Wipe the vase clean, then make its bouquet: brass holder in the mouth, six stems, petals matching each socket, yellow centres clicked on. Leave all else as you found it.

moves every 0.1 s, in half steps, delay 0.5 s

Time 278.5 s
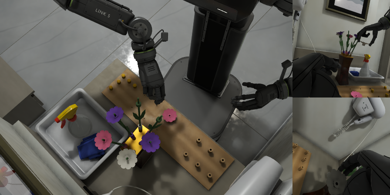C568 R496717339493596473543478413047t514510604i518570606m503571605r492534555l482533550e425650400 L567750350418547533553540575081t513511603i517411604m503410606r489410602l476412586e632706415

R467502490
R481522489
R492524492
hold
hold
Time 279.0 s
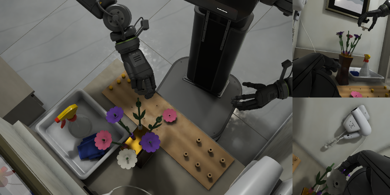C568 R487699334495594466558475422047t514510604i518570606m503571605r492534555l482533550e425632413 L567750350418547533553540575081t513511603i517411604m503410606r489410602l476412586e632706415

R502500502498500500500
hold
hold
hold
R502502502
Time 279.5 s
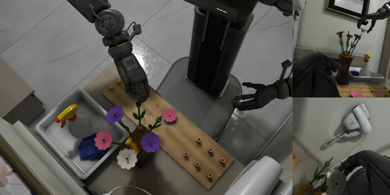C568 R485703333495594465558475423047t514510604i518570606m503571605r492534555l482533550e424635413 L567750350418547533553540575081t513511603i517411604m503410606r489410602l476412586e632706415

R502504504496498496500
R502508504494498494500
R500508504494498494500
R498506502494498496500
R500504500
R500504500498498498500
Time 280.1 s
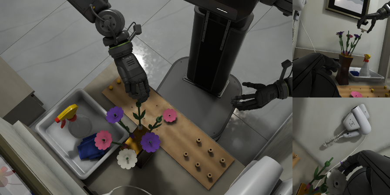C568 R485703333495593464559474423047t514510604i518570606m503571605r492534555l482533550e424636413 L567750350418547533553540575081t513511603i517411604m503410606r489410602l476412586e632706415

hold
hold
R502502500
hold
R502502500
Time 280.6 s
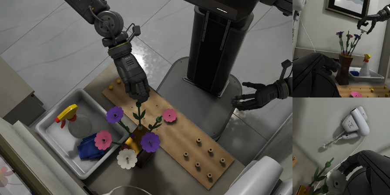C568 R485704333498592461559469425047t514510604i518570606m503571605r492534555l482533550e422641415 L567750350418547533553540575081t513511603i517411604m503410606r489410602l476412586e632706415

R500502500
R500504502
hold
R500502502
R500502500
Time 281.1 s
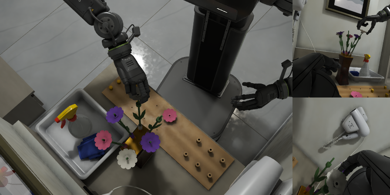C568 R485705332499592460559469426047t514510604i518570606m503571605r492534555l482533550e422641414 L567750350418547533553540575081t513511603i517411604m503410606r489410602l476412586e632706415

hold
hold
hold
hold
R502502500
